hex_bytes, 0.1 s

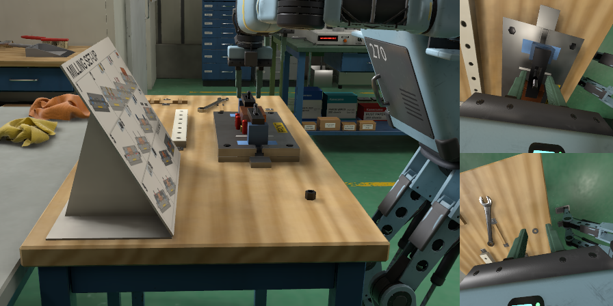R 146 217 1739, 0 100 0, 100 0 7, 38. L 54 273 1411, 0 100 0, 100 0 6, 39. Base. Camera 375, 1 30 95, 100 -2 0

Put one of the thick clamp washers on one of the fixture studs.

78A7D389F800800800A877D780F78F800800800A42800800800
